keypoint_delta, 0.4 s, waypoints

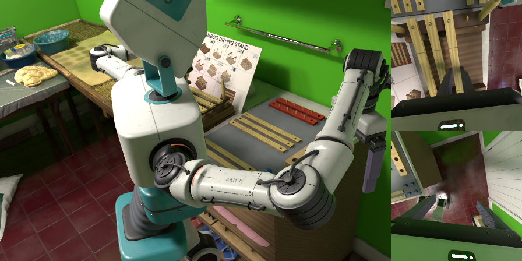R 283 604 670, 0 100 0, 24 0 -97, 128. L -166 820 1477, 0 100 0, -76 0 -65, 23. Base. Camera 923, -7 56 83, 99 13 0

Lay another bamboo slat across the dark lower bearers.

R500500500 L500501500489500490511500510
